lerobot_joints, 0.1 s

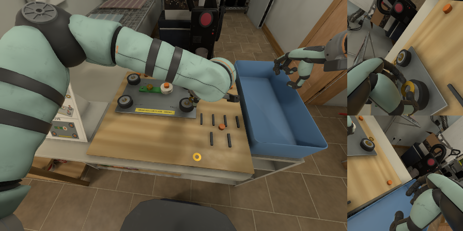R joints 90 90 -60 118 107 -74 55, 527 -253 184, 0 0 -100, 94 34 0, 22, tips 13 16 90, 14 63 91, 5 37 62. L joints 117 31 -93 102 103 -108 138, 517 -6 84, -2 17 -98, -99 -17 -1, 11, tips 15 -22 91, 15 -54 91, 5 -38 54. Torso joints 163. Base. Head 7 42. Camera 195 9 445, 56 10 -82, 12 -99 -3
{"right_j1.pos": 90.1, "right_j2.pos": 90.2, "right_j3.pos": -60.0, "right_j4.pos": 117.6, "right_j5.pos": 106.8, "right_j6.pos": -74.3, "right_j7.pos": 55.5, "right_grip.pos": 27, "right_thumb_x.pos": 13.3, "right_thumb_y.pos": 15.6, "right_thumb_z.pos": 90.5, "right_index_x.pos": 13.8, "right_index_y.pos": 63.0, "right_index_z.pos": 91.4, "right_middle_x.pos": 5.1, "right_middle_y.pos": 36.6, "right_middle_z.pos": 62.4, "left_j1.pos": 116.7, "left_j2.pos": 31.0, "left_j3.pos": -92.7, "left_j4.pos": 101.5, "left_j5.pos": 102.6, "left_j6.pos": -108.3, "left_j7.pos": 138.4, "left_grip.pos": 14, "left_thumb_x.pos": 14.9, "left_thumb_y.pos": -22.0, "left_thumb_z.pos": 90.9, "left_index_x.pos": 14.9, "left_index_y.pos": -54.3, "left_index_z.pos": 91.4, "left_middle_x.pos": 5.3, "left_middle_y.pos": -37.8, "left_middle_z.pos": 54.0, "t1.pos": 163.2, "forward.pos": 0.0, "left.pos": 0.0, "turn_left.pos": 0.0, "pan.pos": 7.3, "tilt.pos": 41.8}

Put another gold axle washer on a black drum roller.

{"right_j1.pos": 90.0, "right_j2.pos": 90.3, "right_j3.pos": -60.0, "right_j4.pos": 117.5, "right_j5.pos": 106.9, "right_j6.pos": -74.2, "right_j7.pos": 55.3, "right_grip.pos": 27, "right_thumb_x.pos": 13.3, "right_thumb_y.pos": 15.9, "right_thumb_z.pos": 90.5, "right_index_x.pos": 13.9, "right_index_y.pos": 63.1, "right_index_z.pos": 91.4, "right_middle_x.pos": 5.1, "right_middle_y.pos": 36.7, "right_middle_z.pos": 62.0, "left_j1.pos": 112.1, "left_j2.pos": 39.2, "left_j3.pos": -88.4, "left_j4.pos": 108.5, "left_j5.pos": 95.1, "left_j6.pos": -102.9, "left_j7.pos": 138.5, "left_grip.pos": 0, "left_thumb_x.pos": 14.9, "left_thumb_y.pos": -24.8, "left_thumb_z.pos": 89.2, "left_index_x.pos": 15.5, "left_index_y.pos": -50.2, "left_index_z.pos": 89.8, "left_middle_x.pos": 5.3, "left_middle_y.pos": -37.8, "left_middle_z.pos": 53.9, "t1.pos": 163.1, "forward.pos": -0.1, "left.pos": 0.0, "turn_left.pos": 0.0, "pan.pos": 7.3, "tilt.pos": 41.9}
